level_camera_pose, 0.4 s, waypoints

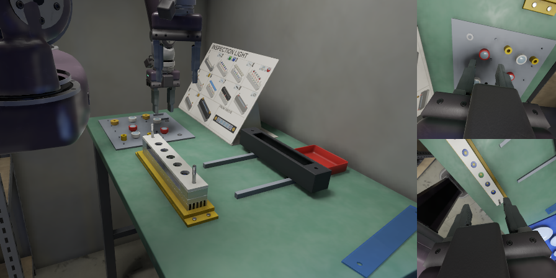R -59 142 667, 0 100 1, 100 0 5, 63. L -131 317 986, -1 100 -1, -88 -1 -48, 40. Base. Camera 405, 2 39 92, 100 -5 0
R485535417500600501600500505063 L467579497499600499412499452040 B500500500

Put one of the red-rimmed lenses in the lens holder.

R499528399500600500598500478094 L467590497500600500412500452040
